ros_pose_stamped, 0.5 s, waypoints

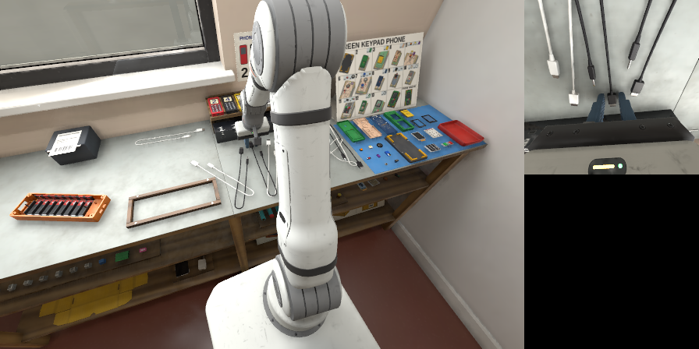R 579 -84 14, 26 -3 -97, 12 99 0, 25. Base. Camera -6 120 572, 59 -25 -77, -39 -92 0
pose: {position: {x: 0.5785, y: -0.0842, z: 0.0142}, orientation: {x: 0.059, y: 0.989, z: -0.008, w: 0.132}}
gripper: {position: 0.0247}
base: {forward: 0.0000, left: 0.0000, turn_left: 0.000}

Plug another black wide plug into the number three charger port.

pose: {position: {x: 0.5783, y: -0.0846, z: 0.0190}, orientation: {x: 0.053, y: 0.990, z: -0.011, w: 0.133}}
gripper: {position: 0.0000}
base: {forward: -0.0003, left: 0.0000, turn_left: 0.000}
